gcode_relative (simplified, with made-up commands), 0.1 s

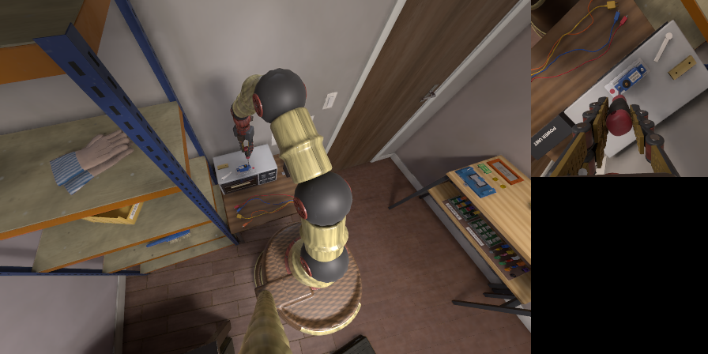R 657 86 204, 0 0 -100, 60 80 0, 29. Base. Camera 43 173 1003, 46 -15 -88, -30 -95 0

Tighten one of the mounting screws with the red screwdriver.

G91 G1 X0.3 Y0.6 Z-0.6 A-0.1 B-0.2 C-4.3 S20.0
